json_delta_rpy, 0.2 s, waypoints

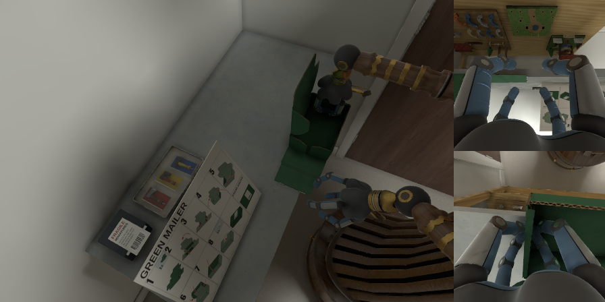R 557 -156 20, 4 -6 -100, 40 92 -4, 9, tips 0 -16 174, 13 3 173, 3 13 172, -12 -6 172. L 341 186 25, 66 23 -72, -71 51 -49, 79, tips 0 49 179, 50 0 179, 0 -49 179, -49 0 179. Base. Camera 274 614 972, 40 -31 -86, -70 -71 -7

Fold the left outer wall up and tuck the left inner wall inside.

{"right": {"position": {"x": -3.0, "y": -1.4, "z": -9.1}, "rotation": {"roll": -0.4, "pitch": 0.2, "yaw": -0.3}, "grip": 0.00, "thumb": {"thumb_x": 0.0, "thumb_y": 16.9, "thumb_z": -11.0}, "index": {"index_x": -24.5, "index_y": -3.1, "index_z": -17.4}, "middle": {"middle_x": -2.4, "middle_y": -22.6, "middle_z": -15.6}, "ring": {"ring_x": 22.6, "ring_y": 5.7, "ring_z": -16.1}}, "left": {"position": {"x": 34.5, "y": 15.1, "z": -4.9}, "rotation": {"roll": 1.0, "pitch": -1.5, "yaw": -1.0}, "thumb": {"thumb_x": 0.0, "thumb_y": 0.5, "thumb_z": 0.4}, "index": {"index_x": -0.3, "index_y": 0.0, "index_z": -0.1}, "middle": {"middle_x": 0.0, "middle_y": 0.0, "middle_z": -0.1}, "ring": {"ring_x": 0.3, "ring_y": 0.0, "ring_z": -0.1}}}
